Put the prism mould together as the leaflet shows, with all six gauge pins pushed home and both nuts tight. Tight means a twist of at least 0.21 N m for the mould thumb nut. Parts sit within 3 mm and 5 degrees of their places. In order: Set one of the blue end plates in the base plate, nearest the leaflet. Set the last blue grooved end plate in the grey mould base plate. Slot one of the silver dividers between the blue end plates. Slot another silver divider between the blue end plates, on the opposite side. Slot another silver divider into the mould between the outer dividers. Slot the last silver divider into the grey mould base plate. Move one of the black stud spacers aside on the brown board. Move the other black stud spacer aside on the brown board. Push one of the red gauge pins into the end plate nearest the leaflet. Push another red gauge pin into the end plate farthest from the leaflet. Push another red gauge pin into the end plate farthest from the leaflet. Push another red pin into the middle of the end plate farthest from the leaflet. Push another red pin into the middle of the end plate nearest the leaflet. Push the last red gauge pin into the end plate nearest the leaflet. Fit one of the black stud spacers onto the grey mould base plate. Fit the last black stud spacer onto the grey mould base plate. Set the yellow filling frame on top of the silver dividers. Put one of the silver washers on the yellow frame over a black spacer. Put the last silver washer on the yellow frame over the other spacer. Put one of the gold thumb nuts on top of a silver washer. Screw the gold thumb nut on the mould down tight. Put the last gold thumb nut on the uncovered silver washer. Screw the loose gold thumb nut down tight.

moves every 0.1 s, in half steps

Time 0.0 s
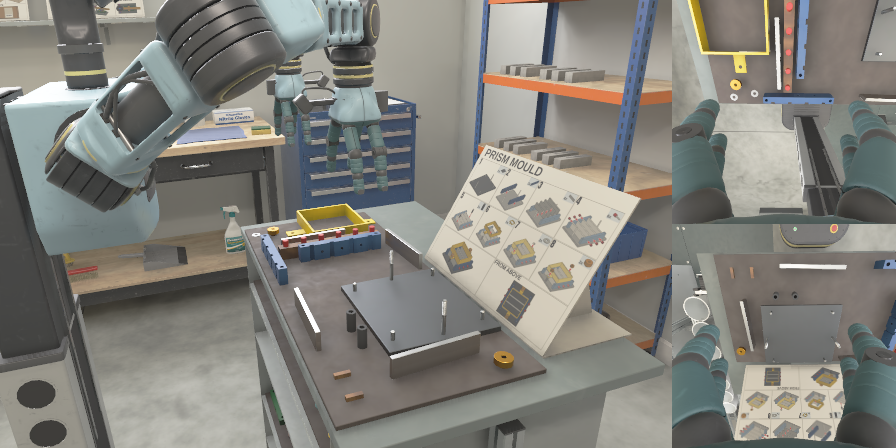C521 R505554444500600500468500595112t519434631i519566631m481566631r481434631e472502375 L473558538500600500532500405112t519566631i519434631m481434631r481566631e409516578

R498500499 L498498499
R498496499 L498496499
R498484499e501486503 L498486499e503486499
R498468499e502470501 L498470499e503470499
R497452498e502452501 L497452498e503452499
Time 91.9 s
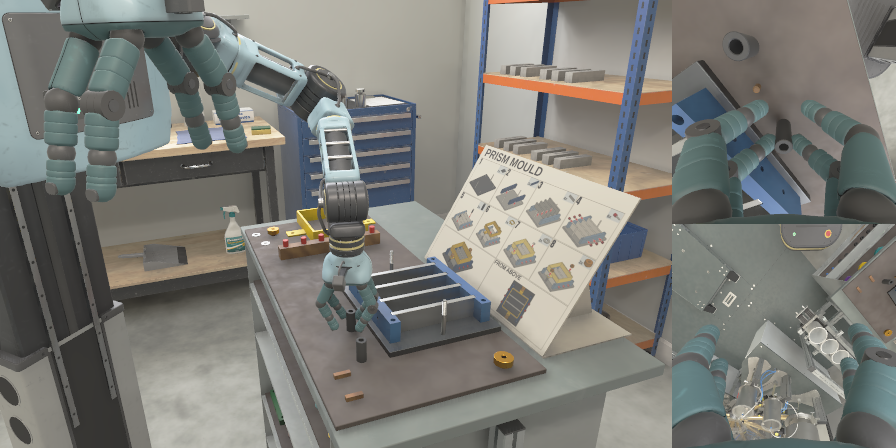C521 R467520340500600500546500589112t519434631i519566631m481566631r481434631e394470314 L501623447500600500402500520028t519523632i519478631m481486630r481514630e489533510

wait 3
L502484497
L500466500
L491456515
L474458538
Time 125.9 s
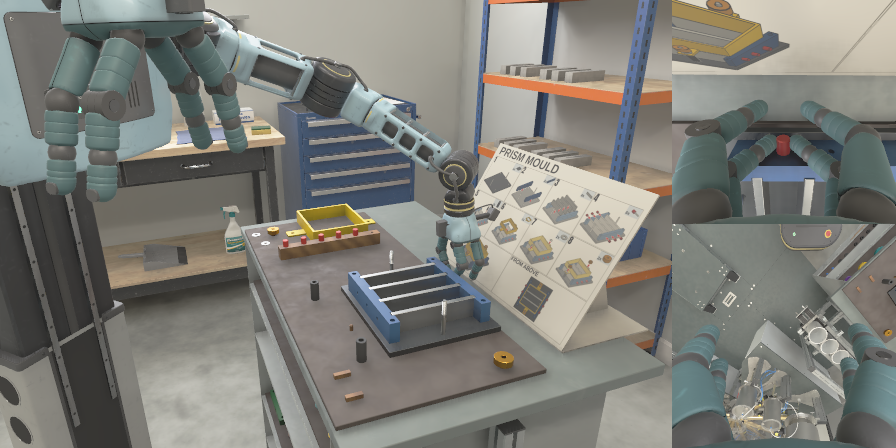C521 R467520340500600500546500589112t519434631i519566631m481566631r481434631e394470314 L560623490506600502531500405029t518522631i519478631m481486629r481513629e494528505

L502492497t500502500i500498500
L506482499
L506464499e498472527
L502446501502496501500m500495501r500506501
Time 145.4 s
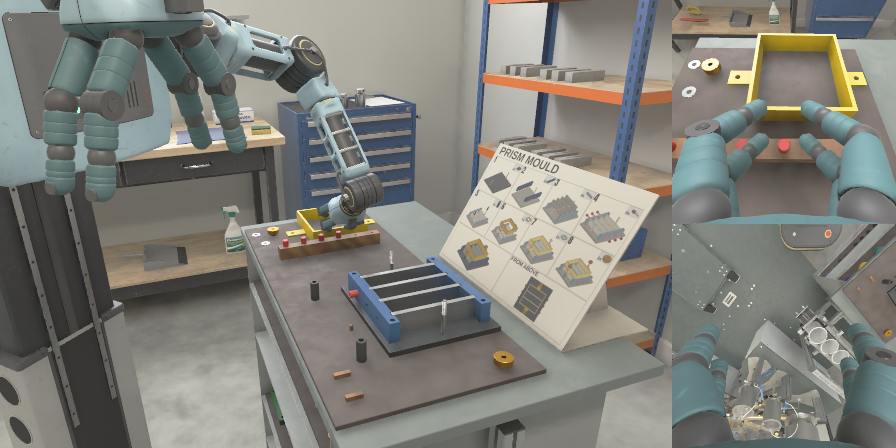C521 R466520340500600500546500589112t519434631i519566631m481566631r481434631e394470314 L496614545474557578595500532029t518523631i519477631m481477631r481523631e480519528

L499524497
L500514496
hold
hold
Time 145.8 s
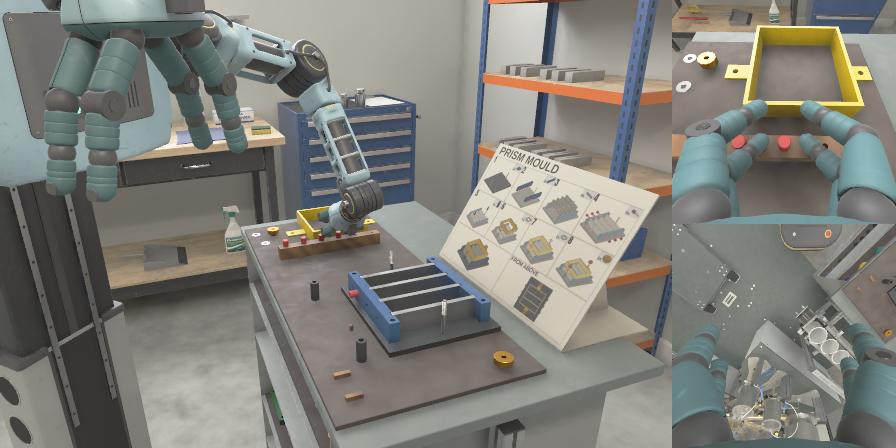C521 R467520340500600500546500589112t519434631i519566631m481566631r481434631e394470314 L496617545474557578595500532029t518522631i519477631m481478631r481523631e480521527

hold
Lm500508500r500492500
Lm500514496r500486496
Lm500514496r500486496
Lm500513495r500487495
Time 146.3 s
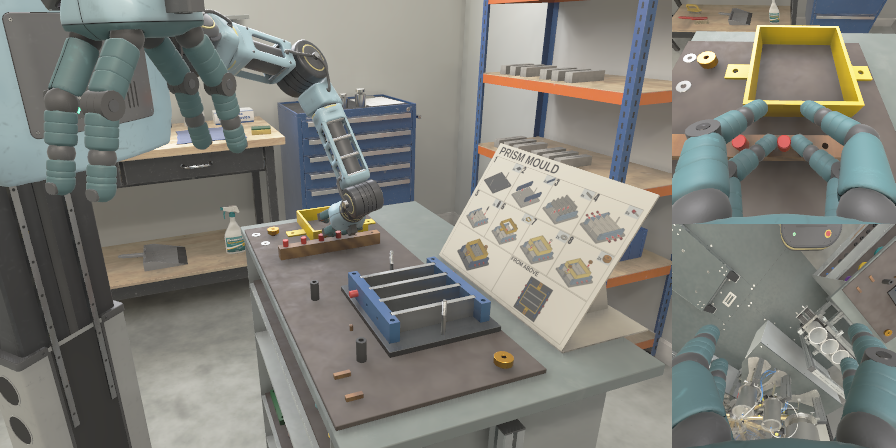C521 R467520340500600500546500589112t519434631i519566631m481566631r481434631e394470314 L496617545474557578595500532029t518522631i519477631m481487629r481514629e480521527

Lm500513495r500487495
Lm500514494r500486494
Lm500513494
Lr500487494
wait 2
L501482498
L500462496
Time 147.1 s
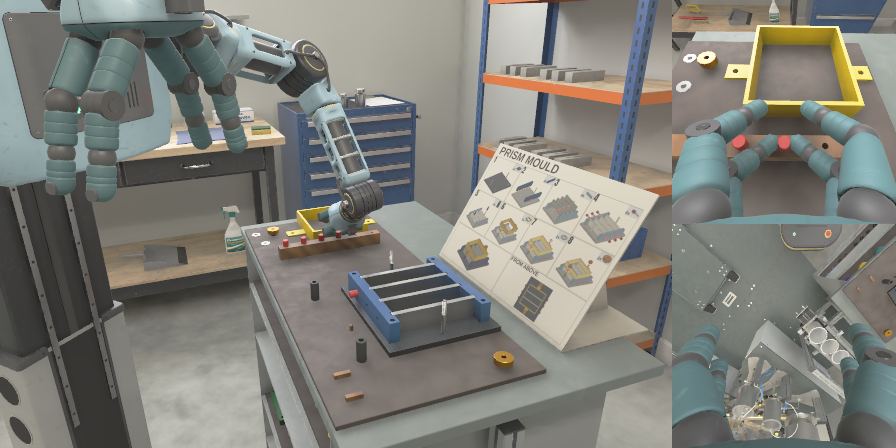C521 R467520340500600500546500589112t519434631i519566631m481566631r481434631e394470314 L496616545474557578595500532029t518522631i519477631m481488629r481513629e480521527

L501446491497504505500
L502442482492512514500
L502454462481532531500
L503468441472550549500
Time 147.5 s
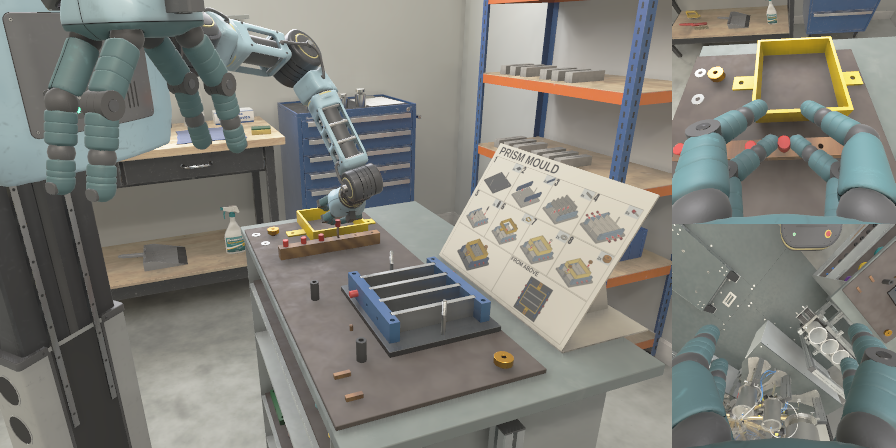C521 R466520340500600500546500589112t519434631i519566631m481566631r481434631e394470314 L496608543475559577596507526029t518522631i519477631m481488629r481513629e477515531

L506482422463566564500
L508492411459576571500
L507498408457584574500
L507500405458588573500
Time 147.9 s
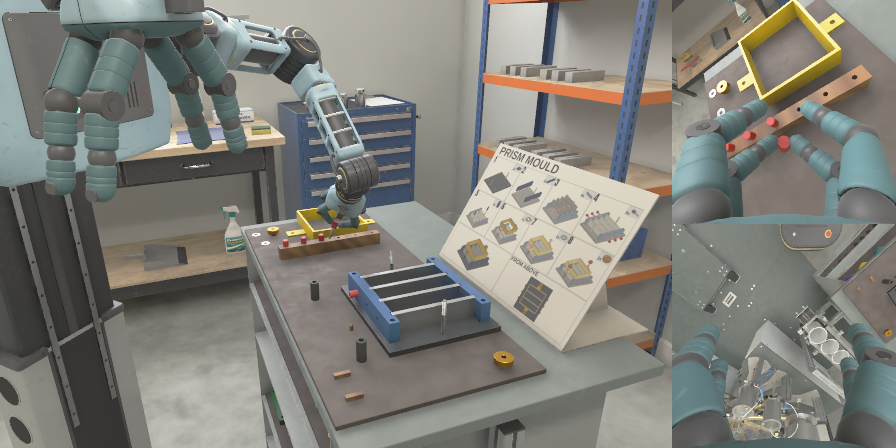C521 R467520340500600500546500589112t519434631i519566631m481566631r481434631e394470314 L497605531481568571589542483029t518522631i519477631m481488629r481513629e477514532

L507500405459592571500
L507500405463596569500
L507500405465598565500
L507500405467602562500
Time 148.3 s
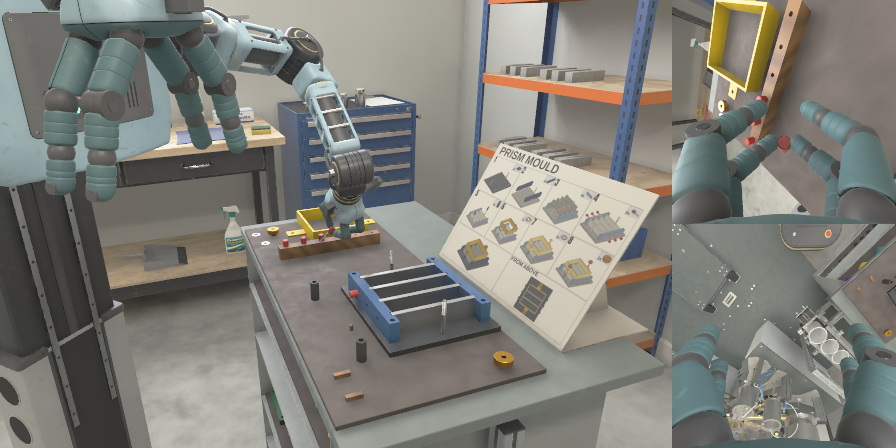C521 R466520340500600500546500589112t519434631i519566631m481566631r481434631e394470314 L498605516489577563547560435029t518522631i519477631m481488629r481513629e479515530

L507502405468604560500
L507502405472606558500e508494495
L507502408474608554500
L505502407476610551500
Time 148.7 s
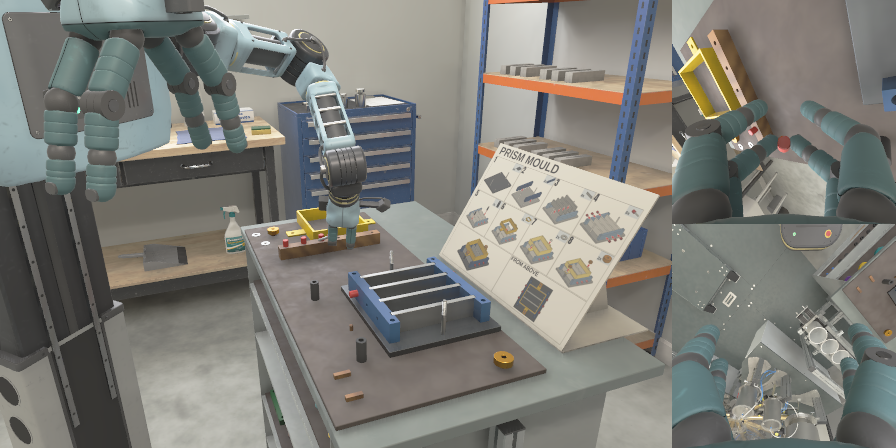C521 R467520340500600500546500589112t519434631i519566631m481566631r481434631e394470314 L499605501497584554483553417029t518522631i519477631m481488629r481513629e482516527

L507502405480610548500
L507502405482612545500
L507502405484614542500
L508502406486616538500
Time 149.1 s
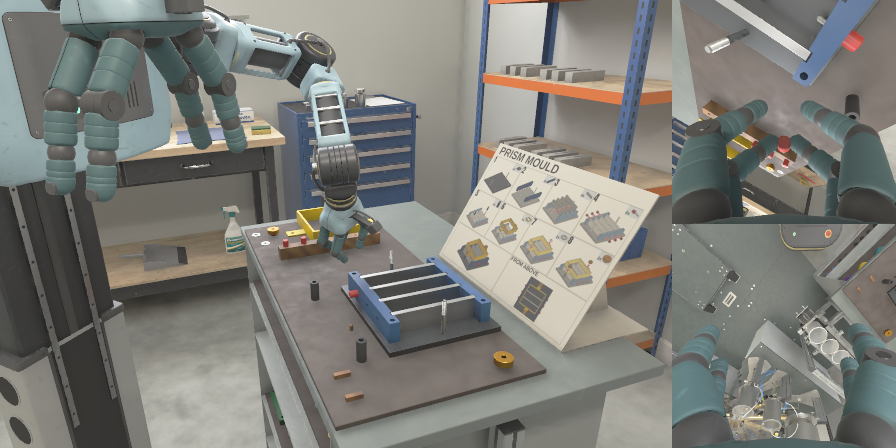C521 R467520340500600500546500589112t519434631i519566631m481566631r481434631e394470314 L500606487505590544426532441029t518522631i519477631m481488629r481513629e486517523

L508502406488618535500
L508502406490620531500e513494487
L505502407492620528500
L505502407494620525500
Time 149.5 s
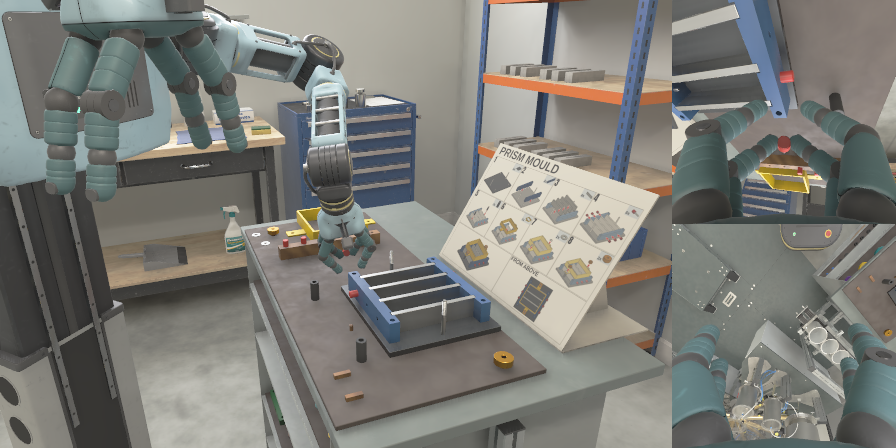C521 R467520340500600500546500589112t519434631i519566631m481566631r481434631e394470314 L502606472513594532401514499029t518522631i519477631m481488629r481513629e490519518

L505502407496622521500
L507502405498622518500
L507506405502622513500
L507510408505620508500
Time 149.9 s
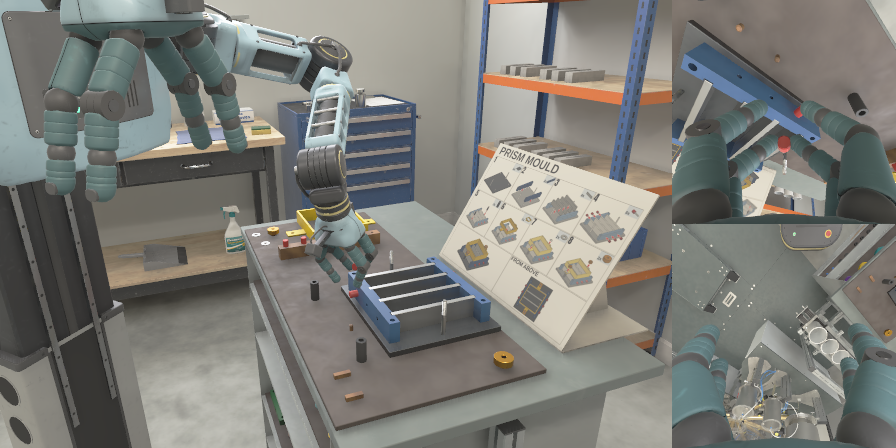C521 R467520340500600500546500589112t519434631i519566631m481566631r481434631e394470314 L503606457520596520421504561029t518522631i519477631m481488629r481513629e494520511

L506524417506610506500e515502472
L506538429505594503500e512504472
L504550451503562502500
L501552472
